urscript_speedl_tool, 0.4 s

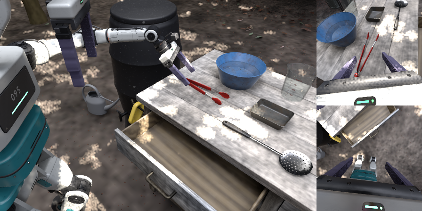R -185 300 508, 0 100 0, 0 0 -100, 128. L 140 614 935, 66 73 -19, -33 5 -94, 100. Camera 1552, -1 65 76, 100 1 0

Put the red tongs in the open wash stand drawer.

speedl(in_tool([0.000, 0.000, 0.000, 0.00, 0.00, 0.00]), a=5) # right
rq_move(0) # right
speedl(in_tool([0.041, -0.054, 0.051, -0.23, 0.28, 0.29]), a=5) # left
rq_move(56) # left
